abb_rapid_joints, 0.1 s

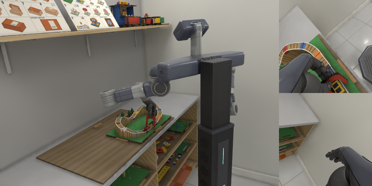R joints 88 29 -26 116 29 -104 -10, 299 -521 173, 0 0 -100, 83 -56 0, 96, tips 15 -12 123, 21 106 124, 4 106 125, -13 107 122, -28 104 102. L joints 55 79 -99 116 80 -64 -4, 360 125 114, -15 20 -97, -40 88 25, 4, tips 15 -37 124, 23 -56 125, 6 -55 125, -10 -42 58, -22 -41 52. Torso joints 638. Base. Camera -918 854 725, 85 -44 -28, -47 -88 -8
T_ROB_R: MoveAbsJ [88.1,28.9,-26.4,115.9,28.7,-104.2,-9.9], vmax, fine, tool0;
T_ROB_R: g_MoveTo 96.0;
T_ROB_R: Set_thumb [15.0,-12.0,123.1];
T_ROB_R: Set_index [21.1,105.7,124.2];
T_ROB_R: Set_middle [4.0,106.3,125.3];
T_ROB_R: Set_ring [-12.5,106.7,121.6];
T_ROB_R: Set_little [-28.1,104.4,102.2];
T_ROB_L: MoveAbsJ [55.1,78.9,-98.9,115.9,80.2,-64.4,-3.6], vmax, fine, tool0;
T_ROB_L: g_MoveTo 3.7;
T_ROB_L: Set_thumb [15.3,-36.9,123.7];
T_ROB_L: Set_index [23.1,-56.5,125.0];
T_ROB_L: Set_middle [6.4,-54.6,124.9];
T_ROB_L: Set_ring [-10.3,-41.7,57.6];
T_ROB_L: Set_little [-21.7,-41.0,51.9];
Set_torso [637.8];
Set_base [0.0,0.0,0.0];

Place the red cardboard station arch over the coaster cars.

T_ROB_L: MoveAbsJ [55.2,79.0,-98.8,115.9,80.3,-64.4,-3.7], vmax, fine, tool0;
T_ROB_L: g_MoveTo 0.0;
T_ROB_L: Set_thumb [15.3,-41.7,122.2];
T_ROB_L: Set_index [22.7,-54.2,124.3];
T_ROB_L: Set_middle [6.2,-51.5,123.5];
T_ROB_L: Set_ring [-10.5,-41.8,57.5];
T_ROB_L: Set_little [-21.1,-40.2,52.4];
Set_base [-0.1,0.1,0.0];
